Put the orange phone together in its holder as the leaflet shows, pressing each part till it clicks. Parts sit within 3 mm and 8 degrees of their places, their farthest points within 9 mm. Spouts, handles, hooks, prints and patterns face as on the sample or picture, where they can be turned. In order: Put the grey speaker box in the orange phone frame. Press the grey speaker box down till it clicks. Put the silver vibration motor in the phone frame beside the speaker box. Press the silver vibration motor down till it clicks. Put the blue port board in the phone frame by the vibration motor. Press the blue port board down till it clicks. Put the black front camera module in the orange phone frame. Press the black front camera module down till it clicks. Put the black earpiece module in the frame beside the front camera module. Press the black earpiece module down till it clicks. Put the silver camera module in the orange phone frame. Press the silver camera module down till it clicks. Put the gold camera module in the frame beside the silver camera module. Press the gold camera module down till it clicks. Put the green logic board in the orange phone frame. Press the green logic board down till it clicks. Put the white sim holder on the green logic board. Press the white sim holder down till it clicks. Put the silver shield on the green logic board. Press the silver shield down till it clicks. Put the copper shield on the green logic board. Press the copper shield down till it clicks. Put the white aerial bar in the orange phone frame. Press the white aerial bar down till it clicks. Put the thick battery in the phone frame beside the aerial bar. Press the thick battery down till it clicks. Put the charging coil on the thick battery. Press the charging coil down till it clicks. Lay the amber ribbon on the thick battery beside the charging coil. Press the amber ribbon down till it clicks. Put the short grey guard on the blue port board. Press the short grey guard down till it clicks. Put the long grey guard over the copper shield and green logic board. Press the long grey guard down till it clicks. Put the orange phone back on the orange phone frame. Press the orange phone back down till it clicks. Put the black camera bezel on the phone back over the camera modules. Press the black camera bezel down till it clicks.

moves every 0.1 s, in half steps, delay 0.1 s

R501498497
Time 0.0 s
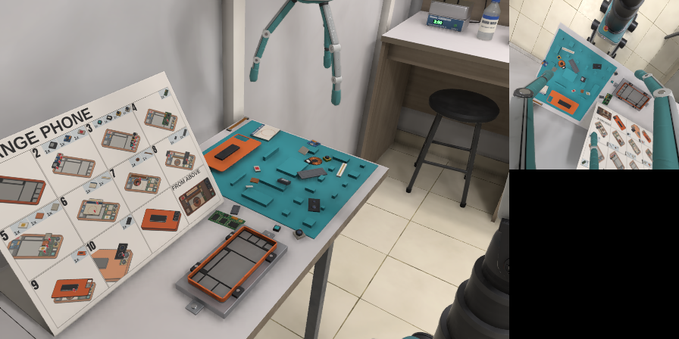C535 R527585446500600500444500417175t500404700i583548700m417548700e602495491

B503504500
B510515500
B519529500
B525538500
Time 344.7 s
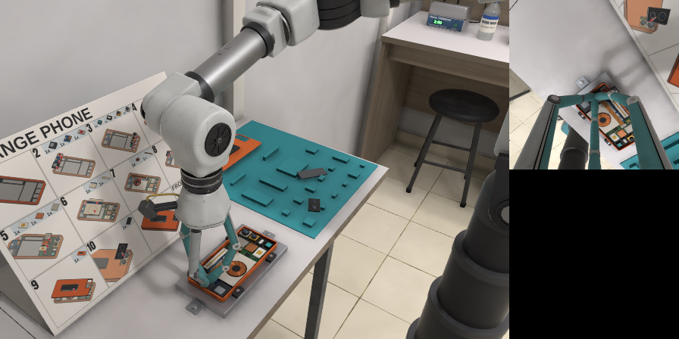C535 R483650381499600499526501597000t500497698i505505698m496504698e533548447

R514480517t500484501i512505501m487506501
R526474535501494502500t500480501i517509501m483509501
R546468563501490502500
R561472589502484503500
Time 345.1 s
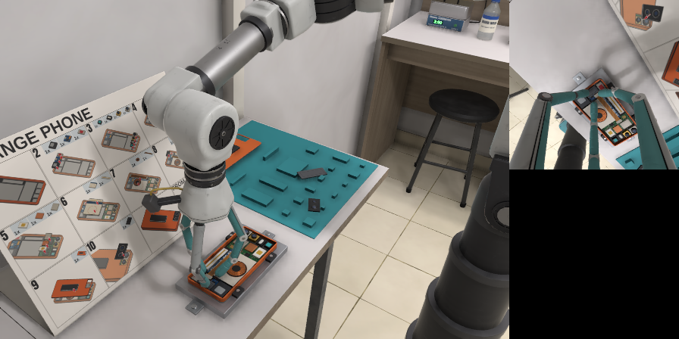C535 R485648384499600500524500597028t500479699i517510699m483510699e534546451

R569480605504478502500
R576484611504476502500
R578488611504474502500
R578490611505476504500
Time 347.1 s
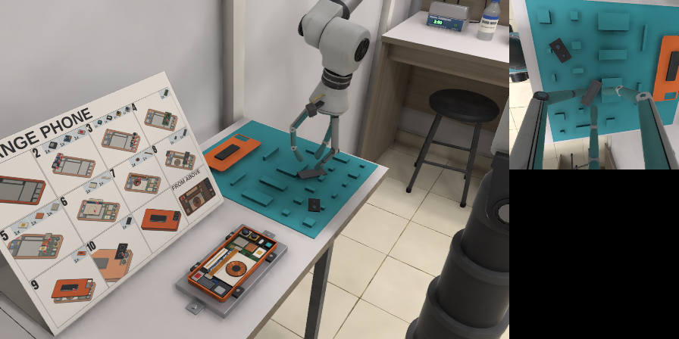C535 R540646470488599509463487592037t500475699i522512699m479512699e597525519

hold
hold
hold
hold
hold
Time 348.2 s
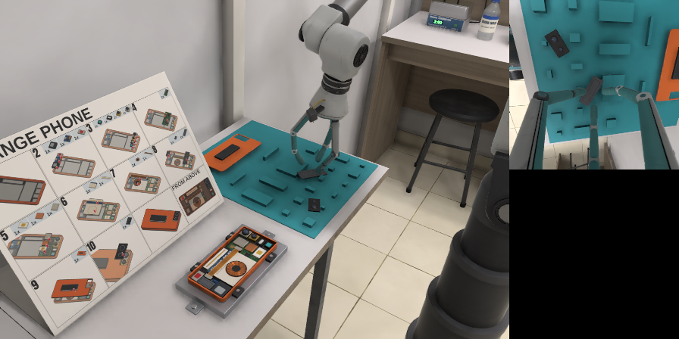C535 R540650471489599509462487592037t500475699i522512699m479512699e597528519

R499514498
R499506498500500500500
hold
hold
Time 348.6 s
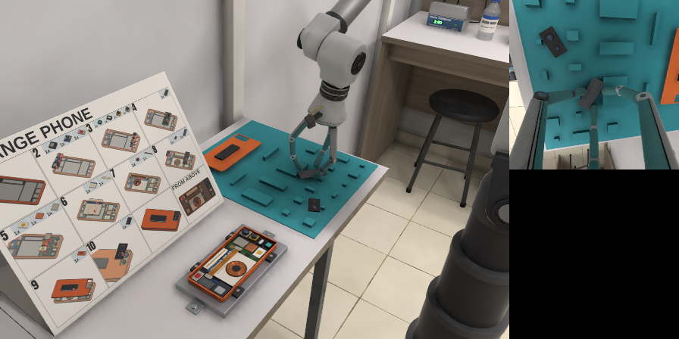C535 R540653472488599509462487592036t500476699i522512699m479512699e596530518

hold
Rt500501500i499499500m501500500
Rt500504500i496498500m504498500
hold
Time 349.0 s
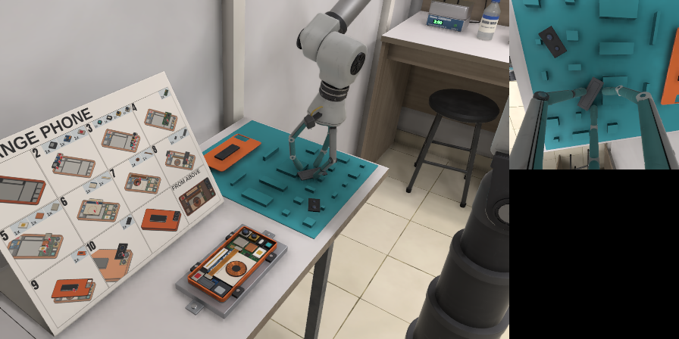C535 R540653472489599509462487592036t500476699i522512699m479512699e596530519

Rt500504500i496498500m504498500
Rt500504500i496498500m504498500
Rt500501500i499500500m500500501
Rt500504499i495497499m505497499
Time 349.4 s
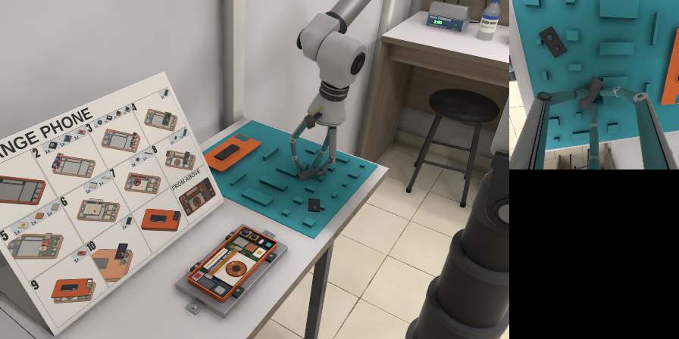C535 R540653472489599509462487592027t500480699i517510699m483510699e596530519

Rt500509497i490494496m511493496
Rt500510497i488493496m513492495
Rt500508498
Rt500504500i495497499m505496499
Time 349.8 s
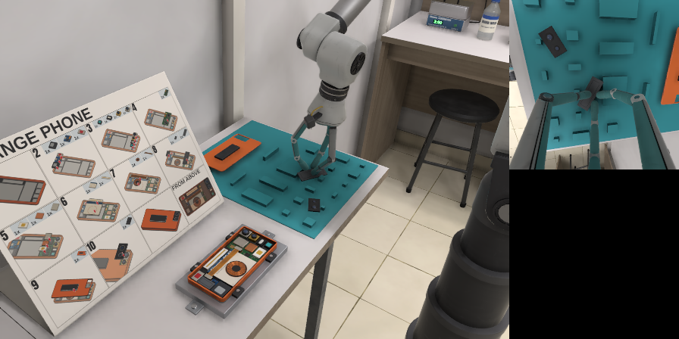C535 R540653472489599509462487592012t500487697i510506697m490507698e596530519

Rt500493503i508505504m491505504
hold
hold
hold
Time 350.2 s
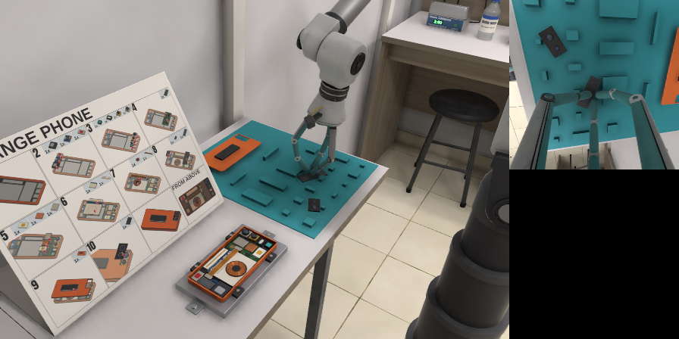C535 R540654472489599509462487592009t500488698i509505698m491505698e596530518

hold
hold
hold
R502498496
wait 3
R501492497
R501486497
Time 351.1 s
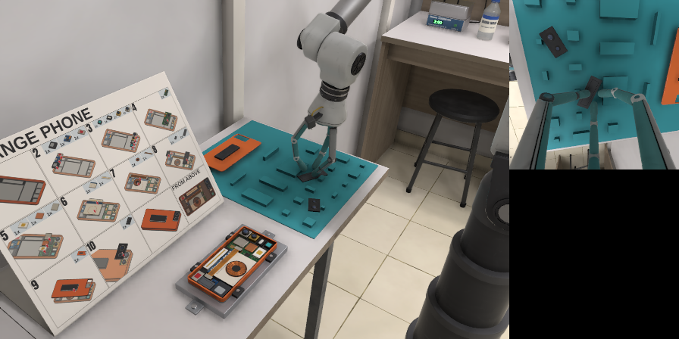C535 R540654471489599509462487592019t500484699i513508700m486507700e596530519

R501478497
R501472497
R499466498
R501464497
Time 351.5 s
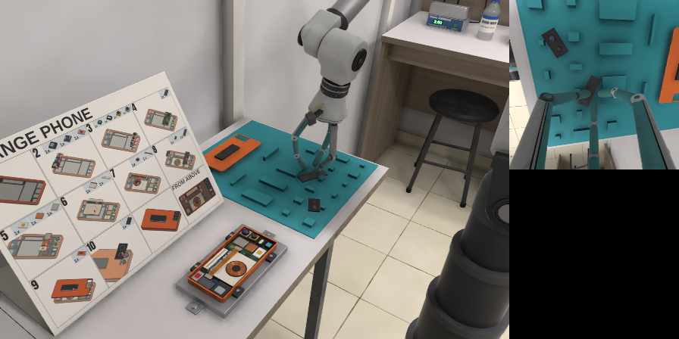C535 R540652471489599509462487592019t500484699i513508700m486507700e597528519

R501472497
hold
hold
hold
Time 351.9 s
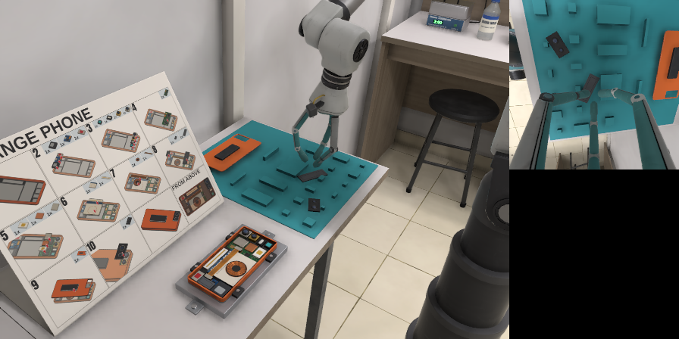C535 R540647471488599509462487592019t500484699i513508700m486507700e599526519

hold
R502498496497520499500t500494500i505503500m495503500
R502498496494542502500t500491500i508504500m493505500
R504498495489574502500t500493500e515514504
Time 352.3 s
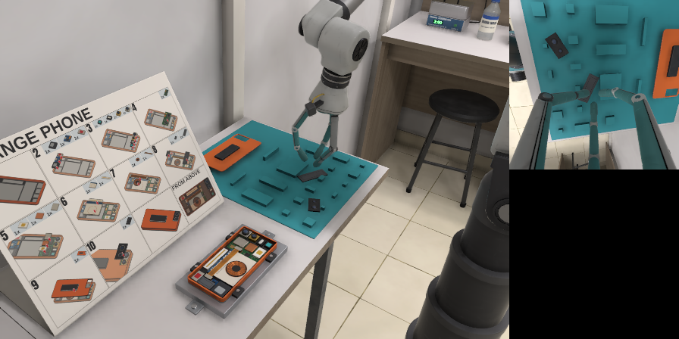C535 R540646471489599509467488594025t500481699i516509700m484509700e599526519

R504498495488598503500
R504498495486614505500i501501500
R505500494486622505500
R505500494486624505500
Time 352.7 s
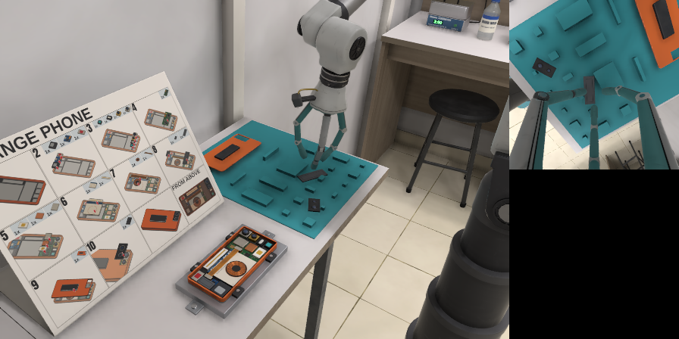C535 R541646471491599507519495598036t500476699i521512700m479512700e601529520

R505500494488626503500e519526504
R504500495489626502500
R503500493489626502500
R504502495489626502500
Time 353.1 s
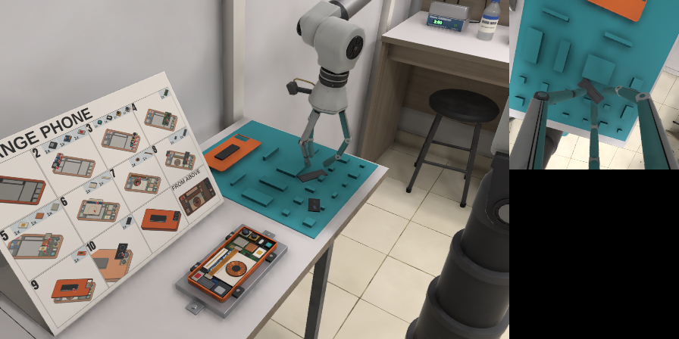C535 R541647470494600505578502562036t500476699i521512700m479512700e604534520

R504502495491626501500e519522504
R505502497491626501500
R504500495493626500500
R505502494492628498500
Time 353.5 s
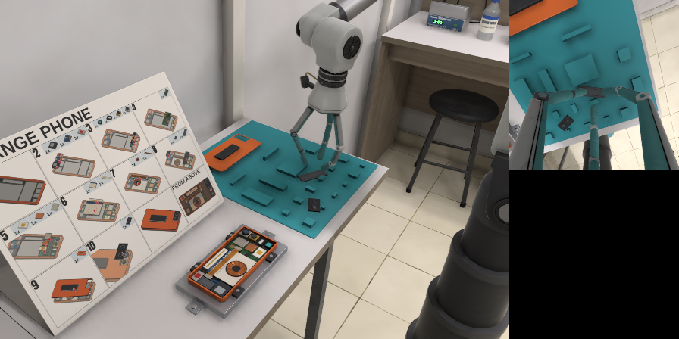C535 R542647470496600503600504496036t500476699i521512700m479512700e606538520

R505502494493626497500e512520499
R504502495495622496500
R504502495496612498500
R503502493498590497500
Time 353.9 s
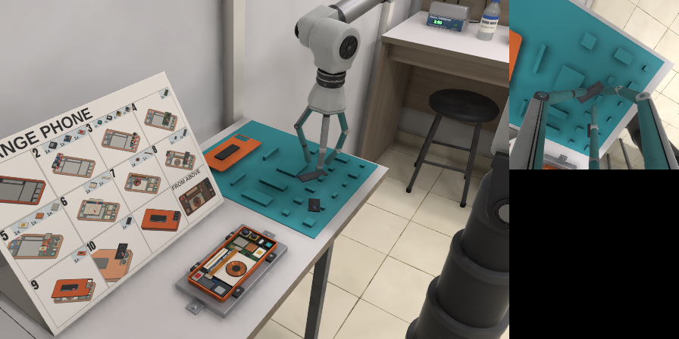C535 R543648469499600501574501433036t500476699i521512700m479512700e607542520

R504502495499568498500
R502500496499540498500
R501498497500520500500
hold
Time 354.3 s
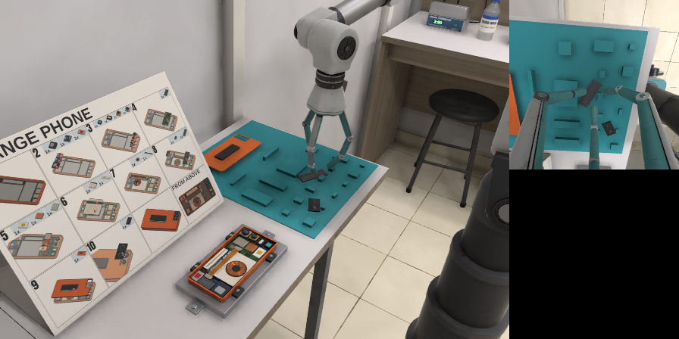C535 R543648469500600500545500411036t500476699i521512700m479512700e608544520

hold
hold
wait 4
R501512497
R502524496
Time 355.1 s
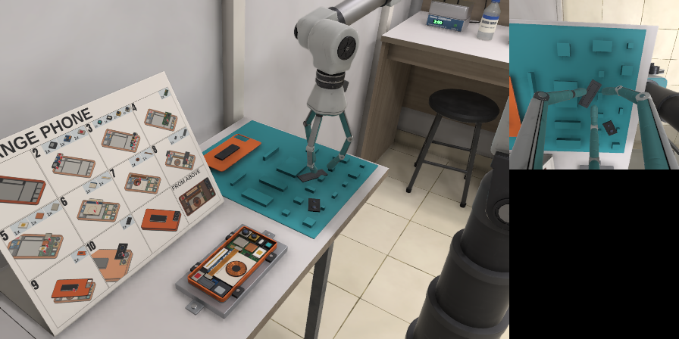C535 R543649469500600500544500410036t500476699i521512700m479512700e608544520

R502530496
R501526497
R499518498
R501512497
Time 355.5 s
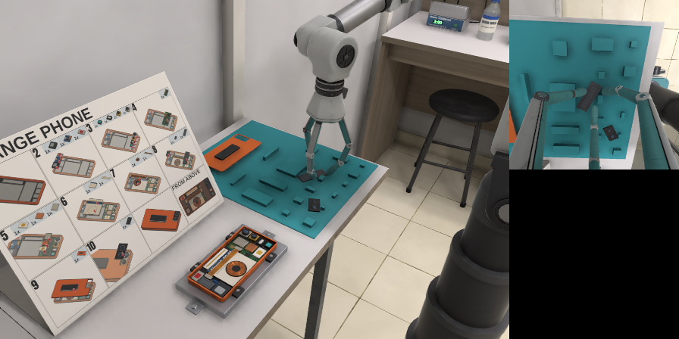C535 R544653469500600500544500410036t500476699i521512700m479512700e608547520

hold
R501502497
R501500497
hold
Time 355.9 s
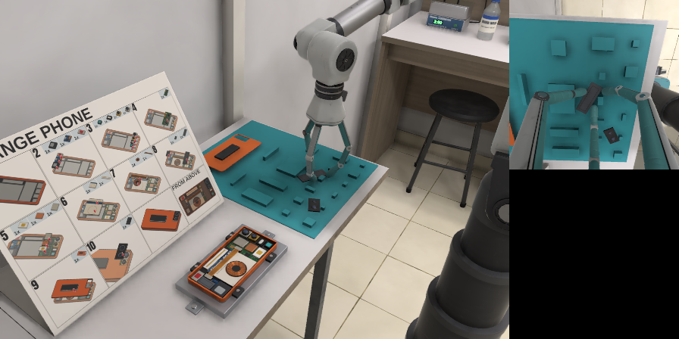C535 R544655469500600500544500410036t500476699i521512700m479512700e608547519

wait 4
R499496496
hold
hold
Rt500505500i495497500m504497500
R501498497
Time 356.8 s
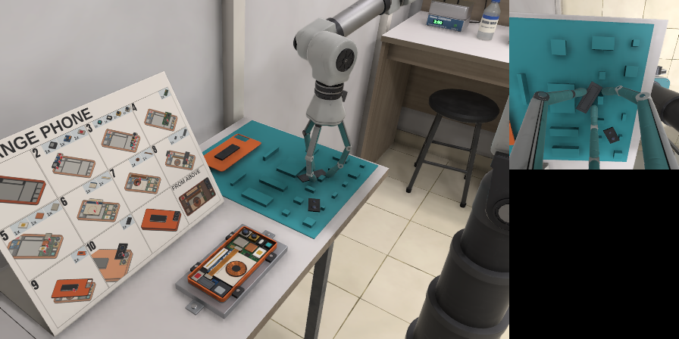C535 R544654469500600500544500410036t500476699i521512700m479512700e607548519

Rt500505500i495497500m504497500
Rt500501500i499499500m501500500
Rt500505499i494496498m506497498
Rt500509497i489493496m511494496
Rt500510497i487492495m512493496
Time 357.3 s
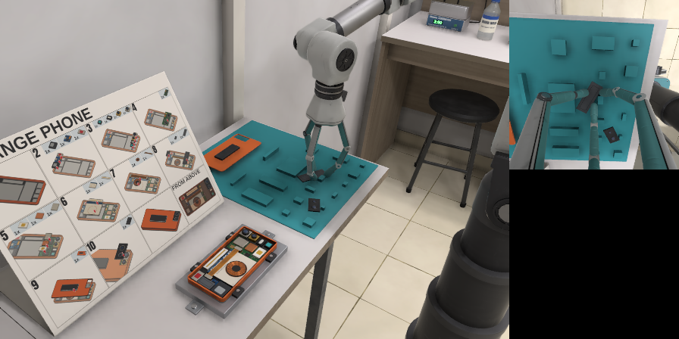C535 R544654469500600500544500410024t500481699i516509700m484509699e607548519

hold
hold
R501494497e501492502
R501488497
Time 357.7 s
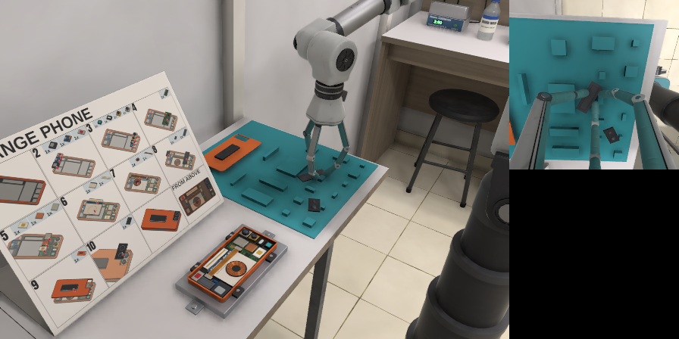C535 R544654469500600500544500410019t500481699i512509699m489509698e607548519

R499480496
R499474496
R499466496
R502464496t500498502i508504504m492504504
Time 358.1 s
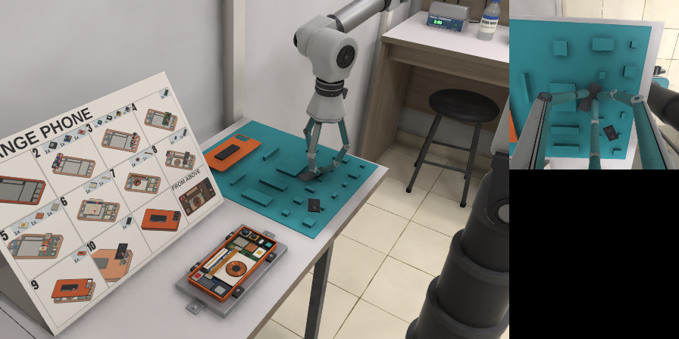C535 R544653469500600500544500410013t500482699i508508697m494506697e607546520

R501472497t500494503
hold
Rt500499500
Rm499501500
